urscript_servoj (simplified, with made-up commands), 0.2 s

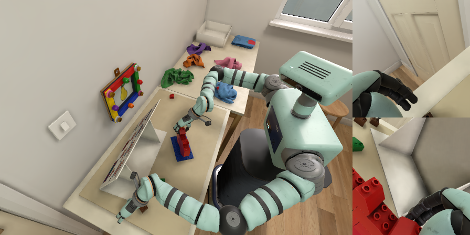R joints 87 43 -67 109 78 -90 89, 535 -14 126, 1 -2 -100, 92 40 0, 26, tips 12 21 104, 18 59 105, 4 59 105. L joints 78 55 -67 62 67 -78 129, 725 381 63, 31 -14 -94, -41 -91 0, 41, tips 13 -12 104, 18 -66 105, 3 -66 105. Torso joints 166. Base. Camera 539 528 868, 4 -65 -76, -99 -14 6
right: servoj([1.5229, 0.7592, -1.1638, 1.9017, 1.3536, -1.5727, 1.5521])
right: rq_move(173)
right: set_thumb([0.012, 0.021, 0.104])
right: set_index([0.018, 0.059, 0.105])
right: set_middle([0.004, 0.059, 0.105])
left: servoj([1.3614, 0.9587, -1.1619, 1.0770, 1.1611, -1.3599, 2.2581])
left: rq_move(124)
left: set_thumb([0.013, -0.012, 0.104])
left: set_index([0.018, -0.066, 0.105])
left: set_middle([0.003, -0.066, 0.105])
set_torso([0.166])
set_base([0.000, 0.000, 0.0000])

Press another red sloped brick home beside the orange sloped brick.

right: servoj([1.5139, 0.7551, -1.1693, 1.8972, 1.3452, -1.5664, 1.5480])
right: rq_move(220)
right: set_thumb([0.014, 0.040, 0.098])
right: set_index([0.017, 0.046, 0.101])
right: set_middle([0.003, 0.052, 0.103])
left: servoj([1.3640, 0.9577, -1.1612, 1.0742, 1.1624, -1.3605, 2.2558])
left: set_thumb([0.012, -0.012, 0.104])
set_base([0.000, 0.000, 0.0001])
